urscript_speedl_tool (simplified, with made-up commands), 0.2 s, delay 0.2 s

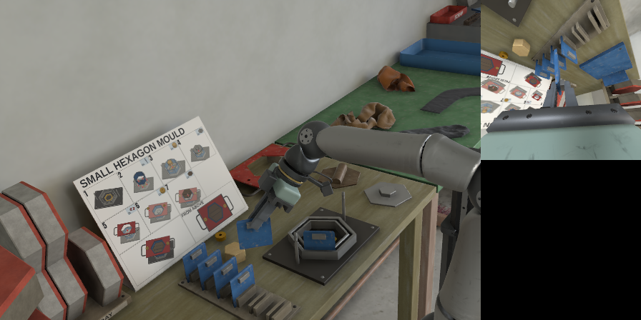R -44 668 983, -64 77 -7, 13 1 -99, 13. Base. Camera 1660, -5 46 88, 99 11 0

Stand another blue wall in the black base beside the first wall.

speedl(in_tool([0.015, -0.071, -0.024, 0.44, 0.01, 0.54]), a=5)
rq_move(255)
set_base([0.000, 0.000, 0.00])
